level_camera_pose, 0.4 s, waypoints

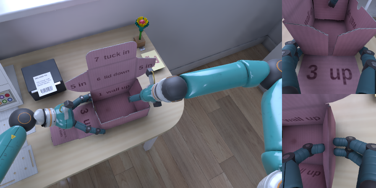R 70 700 361, -32 88 33, 89 17 41, 14, tips 0 -16 126, 12 15 127, -12 16 127. L -90 721 294, 84 43 32, 36 -2 -93, 125, tips 0 75 145, 12 -68 149, -12 -67 148. Base. Camera 746, 9 88 47, 99 -11 0
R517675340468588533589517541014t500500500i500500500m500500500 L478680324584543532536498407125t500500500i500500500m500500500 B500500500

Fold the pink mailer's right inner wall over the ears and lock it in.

R517678340441576527575540553000t500512496i500490498m500489498 L478680324584543532536498407124t500499501i500501500m500499500
